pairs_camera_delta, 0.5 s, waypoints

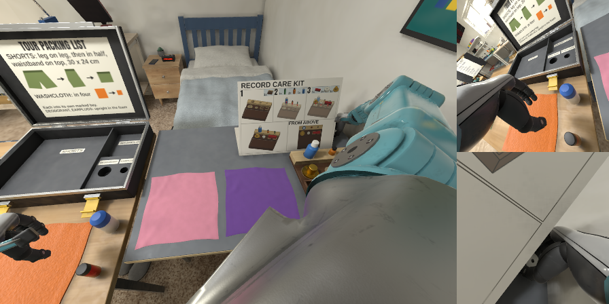R 517 -97 813, 0 66 75, 22 -73 65, 31, tips 16 26 123, 21 70 125, 4 73 125. L -401 195 354, 1 66 75, 72 52 -46, 40, tips 15 -19 124, 21 -74 125, 4 -74 125. Base. Head -46 49. Camera 560, 0 -66 -75

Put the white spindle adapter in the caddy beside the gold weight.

R: position x=-1 y=-6 z=-9 rotation rx=-0.1 ry=+0.0 rz=+0.0 grip=-16 thumb thumb_x=+1 thumb_y=+14 thumb_z=-3 index index_x=+0 index_y=-9 index_z=-2 middle middle_x=+0 middle_y=-5 middle_z=-1 | L: position x=+0 y=+0 z=+0 grip=-1 thumb thumb_x=+0 thumb_y=+1 thumb_z=+0 index index_x=+0 index_y=+0 index_z=+0 middle middle_x=+0 middle_y=+1 middle_z=+0
